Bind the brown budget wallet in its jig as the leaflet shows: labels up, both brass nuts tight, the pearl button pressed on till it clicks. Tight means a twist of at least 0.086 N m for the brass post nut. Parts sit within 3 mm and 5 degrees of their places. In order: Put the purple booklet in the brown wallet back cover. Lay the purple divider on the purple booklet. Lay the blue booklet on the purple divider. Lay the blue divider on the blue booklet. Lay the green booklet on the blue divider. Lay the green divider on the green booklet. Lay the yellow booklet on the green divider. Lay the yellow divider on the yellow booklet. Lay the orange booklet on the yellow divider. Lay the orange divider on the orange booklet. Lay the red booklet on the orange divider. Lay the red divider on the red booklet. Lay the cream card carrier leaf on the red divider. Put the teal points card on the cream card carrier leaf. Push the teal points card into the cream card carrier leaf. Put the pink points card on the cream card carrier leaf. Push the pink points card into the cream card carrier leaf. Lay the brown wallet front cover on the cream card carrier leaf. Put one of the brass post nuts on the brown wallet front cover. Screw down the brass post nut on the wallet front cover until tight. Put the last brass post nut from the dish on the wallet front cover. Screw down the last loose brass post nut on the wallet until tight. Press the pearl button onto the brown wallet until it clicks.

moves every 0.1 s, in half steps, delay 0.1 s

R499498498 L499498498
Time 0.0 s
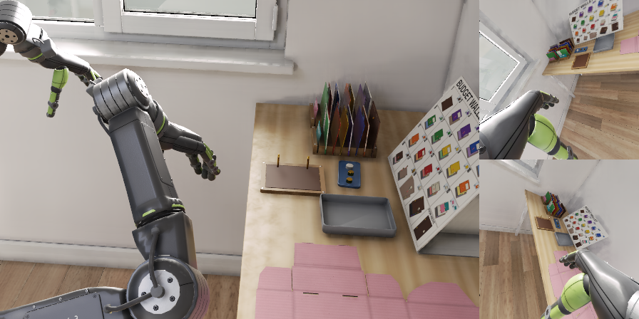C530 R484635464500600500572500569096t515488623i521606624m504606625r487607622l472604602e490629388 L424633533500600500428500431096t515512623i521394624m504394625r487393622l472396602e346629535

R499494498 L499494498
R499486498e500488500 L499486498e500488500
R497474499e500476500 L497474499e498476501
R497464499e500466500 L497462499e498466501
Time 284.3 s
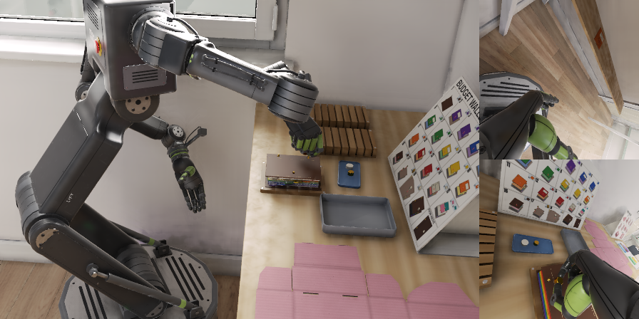C530 R556691587500600500571500429004t518533606i518559608m506545563r490542556l478542551e538624532 L478748622503507400446416492096t515512623i521394624m504394625r487393622l472396602e397684663

R507504508
R506502509
R506502509
R505502507
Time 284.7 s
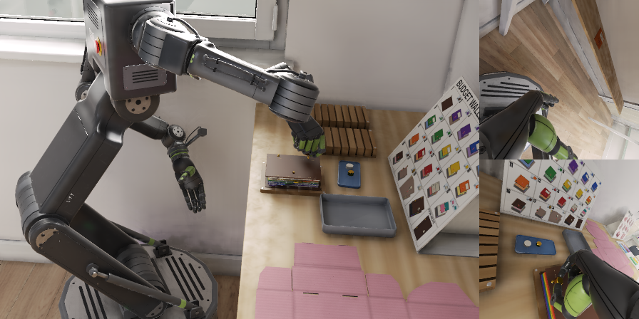C530 R557692588500600500571500429004t518533606i518559608m506545563r490542556l478542551e539625533 L478748622503507400446416492096t515512623i521394624m504394625r487393622l472396602e397684663

R501502504
R501502502
R500502500
R498504501
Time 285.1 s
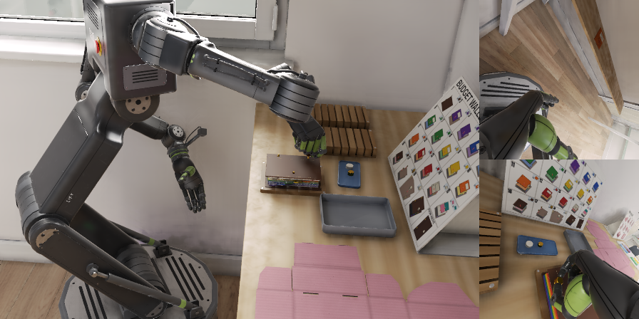C530 R558693589500600500571500429004t518533606i518559608m506545563r490542556l478542551e539625534 L478748622503507400446416492096t515512623i521394624m504394625r487393622l472396602e397684663

R498506501
R498506501
R498506501
R499504503
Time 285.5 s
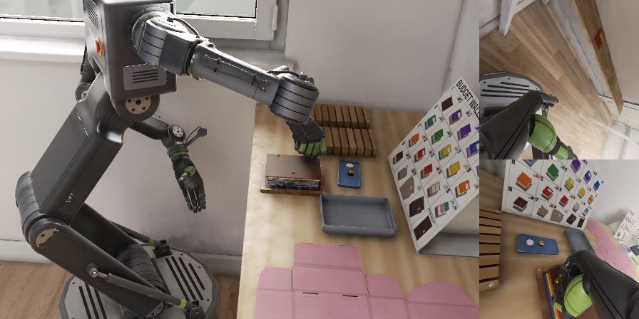C530 R558695589500600500571500429004t518533606i518559608m506545563r490542556l478542551e539626534 L478748622503507400446416492096t515512623i521394624m504394625r487393622l472396602e397684663

R498498501t500505497r500501500
hold
hold
hold
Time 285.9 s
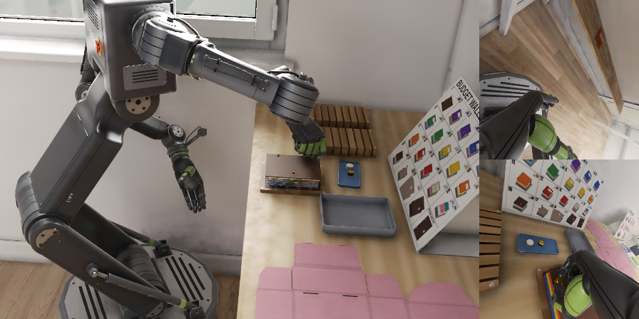C530 R558695589500600500571500429004t518533606i518559608m506545563r490543556l478542551e539626534 L478748622503507400446416492096t515512623i521394624m504394625r487393622l472396602e397684663

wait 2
R499498503500516500500i502492496e507494512
R499498503500536500500t500506497e514488529
R499498503501564502500e521474547
R500498504501588502500e525462563
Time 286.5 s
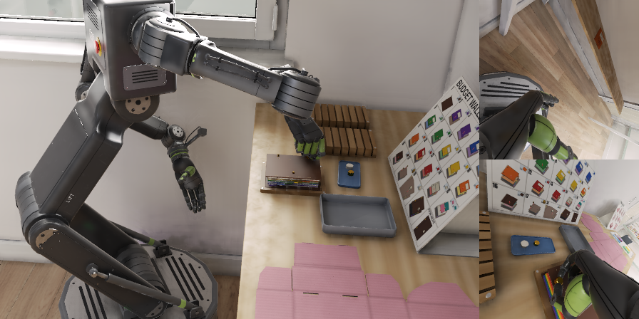C530 R558695589500600500557500418004t517533606i519559608m506545563r490543556l478542551e540625537 L478748621503507400446416492096t515512623i521394624m504394625r487393622l472396602e397684663

R500498504500598500500e524452564
R500498504500602500500e517454553
R500498504501604502500e508476531
R501498504501602502500
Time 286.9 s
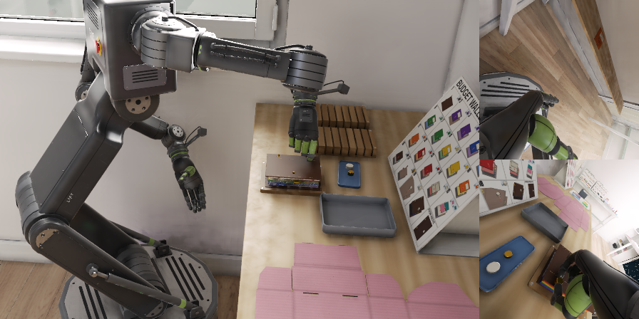C530 R557695589501600500487500401004t517533606i519559608m506545563r490543556l478542551e545616549 L478748622503507400446416492096t515512623i521394624m504394625r487393622l472396602e397684663

R501498502501602502500
R501498502500602500500
R501498502502602499500
R501498502502602499500
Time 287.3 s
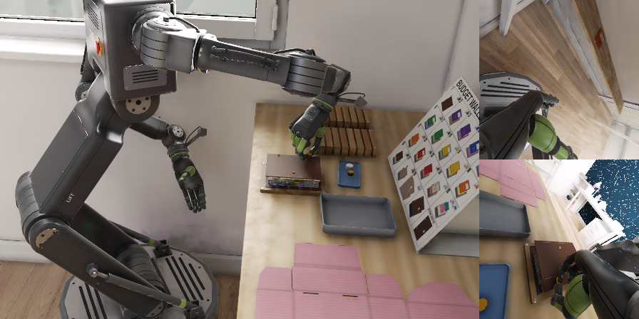C530 R558695590500600499422500437004t517533606i519559608m506545563r490543556l478542551e545618550 L478748622503507400446416492096t515512623i521394624m504394625r487393622l472396602e397684663

R502498499503602501500
R502498499503602501500
R502498499500602500500
R502498499500602500500
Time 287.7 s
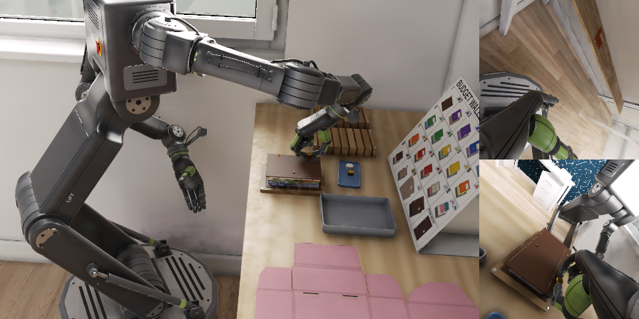C530 R558695590500600500400500508004t517533606i519559608m506545563r490543556l478542551e542621540 L478748622503507400446416492096t515512623i521394624m504394625r487393622l472396602e397684663

R501498497502602499500
R501498497502602499500
R500498496502602499500
R499498496500600500500
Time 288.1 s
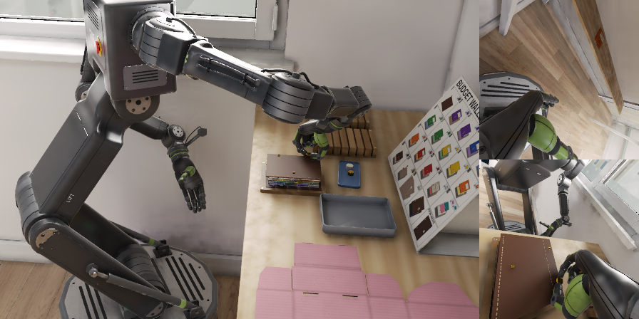C530 R559695590500600500434500575004t517533606i519559608m506545563r490543556l478542551e535621524 L478748622503507400446416492096t515512623i521394624m504394625r487393622l472396602e397684663

R499498496500596500500
R499498496502590499500
R497498499502562499500
R497498499501526497500
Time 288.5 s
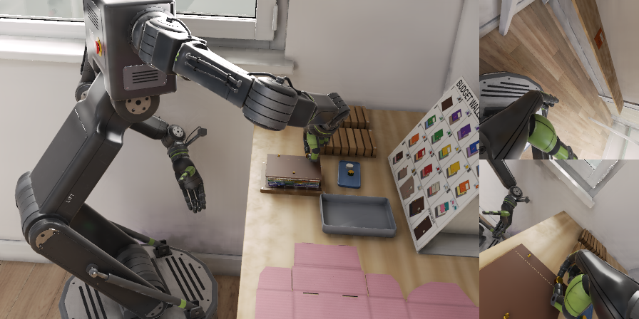C530 R559695589499600500496500600004t517533606i519559608m506545563r490543556l478542551e525617510 L478748622503507400446416492096t515512623i521394624m504394625r487393622l472396602e397684663

R498498501499506498500
R498498501
hold
Rt502505498
R498498501500494500500t501502499i500496498
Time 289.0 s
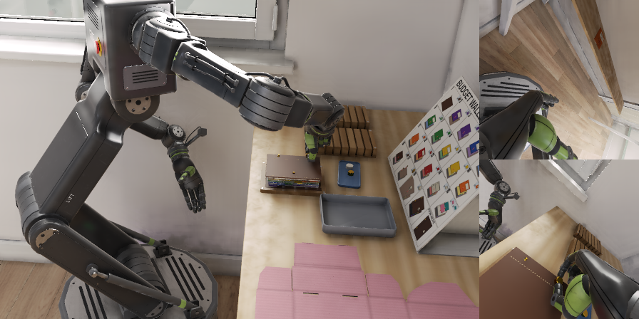C530 R559695589500600500502500600004t517533606i519559608m506545563r490543556l478542551e523617508 L478748622503507400446416492096t515512623i521394624m504394625r487393622l472396602e397684663

R498498501500486500500t500499500i500501500
R498498501499456498500t499497500i500503500
R497496503499418498500t499495501i500505500
R498496505500398500500t499495500i499506499m500499504r500498502l500499501
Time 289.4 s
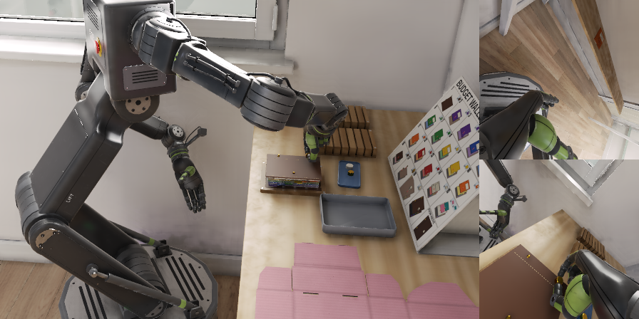C530 R559695589501600500478500597007t517531606i519562609m506545563r490543556l478542551e527619513 L478748621503507400445417492096t515512623i521394624m504394625r487393622l472396602e397684663

R499496507500392500500t501498500i499504499m500499506r500499504l501498505
R498496505500392500500t501500500m500500507r500497505l500498504
R497496503499392498500i499500500m500500506r500499506l501498504e548504588
R496498501499392498500m500500505l500499504
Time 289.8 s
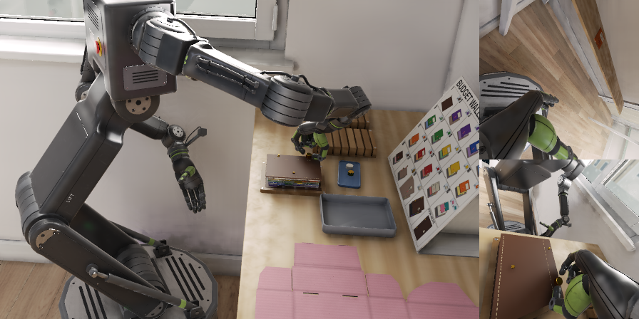C530 R558694590500600501420499560012t517528606i518566608m506544568r490541560l478540554e535622525 L478748622503507400446416492096t515512623i521394624m504394625r487393622l472396602e397684663

R496498501497390499500m500500504r500501503l501500504
R496498501497390497500r500500502
R498498501499390496500r500500502l500500502
R497498499497392497500
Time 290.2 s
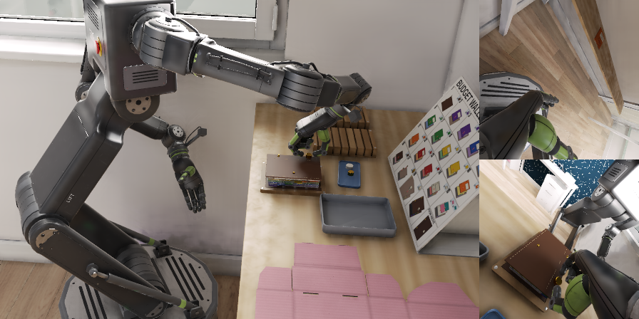C530 R558694590500600501401500484012t518528607i517566608m506544574r490541565l479539559e542622541 L478748622503507400446416492096t515512623i521394624m504394625r487393622l472396602e397684663

R497498499497392497500e512480540
R497498499499392498500
R497498499499392498500e507460519
R499498496499392498500e507454517
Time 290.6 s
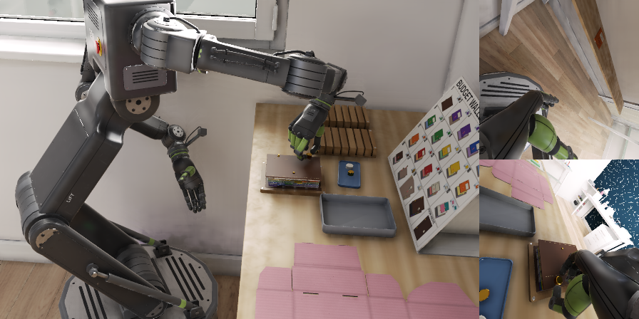C530 R558694589500600501444501417012t518528607i517566608m506544574r490540566l478539560e545618549 L478748622503507400446416492096t515512623i521394624m504394625r487393622l472396602e397684663

R499496498499392498500
R499498498499392498500
R499500496499394498500
R499498498499394498500
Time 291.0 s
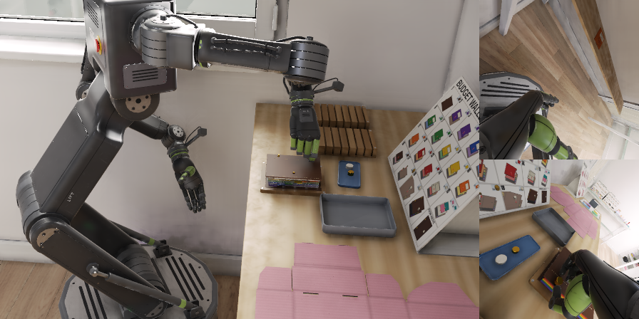C530 R558694589500600501523501403012t518528607i517566608m506544574r490540566l478539560e545610549 L478748622503507400446416493096t515512623i521394624m504394625r487393622l472396602e398684663

R499496498499394498500
R502498499500394500500e476494425
R502498499500394500500e464514400
R500498500499392498500e447526385 Le498502501
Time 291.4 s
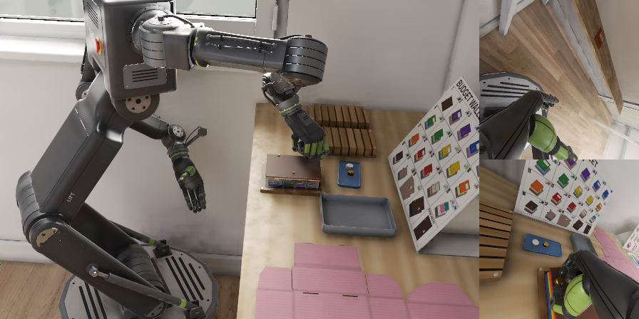C530 R558695589499600500590501457012t518528607i517566608m506544574r490540566l478539560e540608531 L478748622503507400446416492096t515512623i521394624m504394625r487393622l472396602e397684663

R503498501501392497500e435522386
R504500500502392499500e430516401
R504500500502394499500
R504496499501424497500
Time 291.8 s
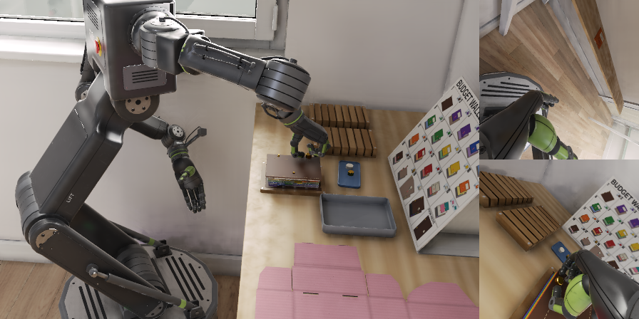C530 R558695589499600500596501527012t518528607i517566608m506544574r490540566l478539560e530611514 L478748621503507400446416492096t515512623i521394624m504394625r487393622l472396602e397684663

hold
R503498501502496499500
hold
Rt500502500i500498500
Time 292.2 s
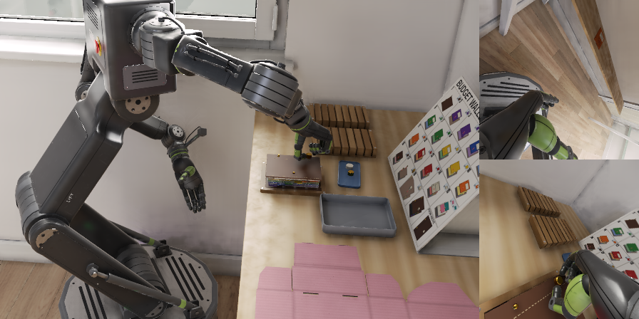C530 R558694588501600500582499557012t518528607i517566608m506544574r490540566l478539560e525610509 L478748621503507400445417492096t515512623i521394624m504394625r487393622l472396602e397684663

R501498502500502500500t500505500i501495500
R499498503500504500500
R499498503500512500500i501495500e501510502
R498498501500524500500t500498499i500499500
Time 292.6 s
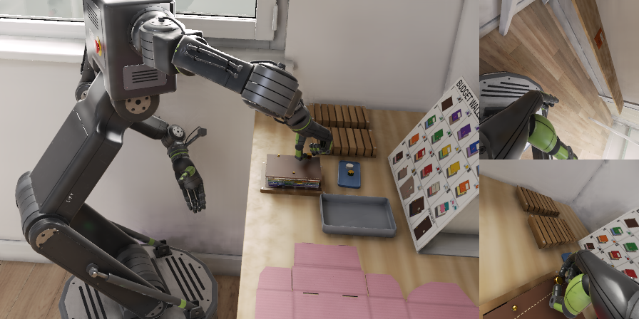C530 R559694589501600500583499555006t518532607i518562608m506544574r490540566l478539560e525611509 L478748621503507400445417492096t515512623i521394624m504394625r487393622l472396602e397684663

R498500501501552502500t501505496i501494496m500500499r500500499l501500499
R496500501501582502500t502515491i503486491m500500497r500500497l501500497
R496500501498602501500t503523486i505479485
R497500503498606501500t503521488m500500497r500500497l501500497e557524589
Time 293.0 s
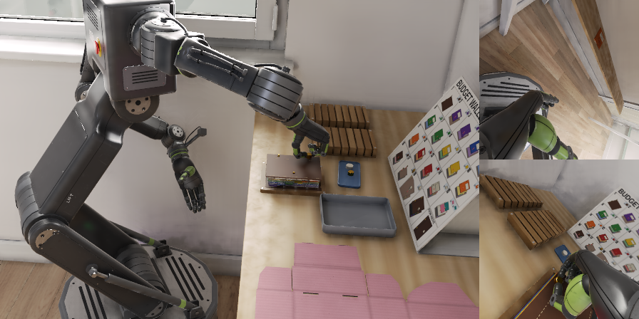C530 R558695588500600501598500522003t518533605i520560606m506544573r490540565l479539559e529613513 L478748621503507400446416492096t515512623i521394624m504394625r487393622l472396602e397684663

R497500503500608500500t503522487i500478486m500500497r500500497l501500497
R496500501498608501500m500500497e541522587
R496500501499608503500t503521487i505479486m500500497r500500497l500500498
R496502501499608503500t502519488i504481487m500500497r500500497l500500498e525516572
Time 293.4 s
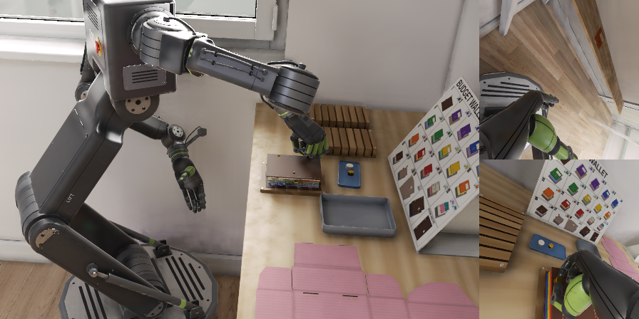C530 R558694588501600501584500445003t518534606i519560608m507544569r491540561l480539555e539619531 L478748622503507400446416492096t515512623i521394624m504394625r487393622l472396602e397684663

R497502503499606503500t502517489i504482489m500500497l500500498e525486572
R497502503499606503500t501516490i503484490m500500497r499501498l500501498e523460568
R497502503498608501500t501514491i503485491m500500497e515468554
R499500503498608501500t501514492i503486492m500501498r499501499
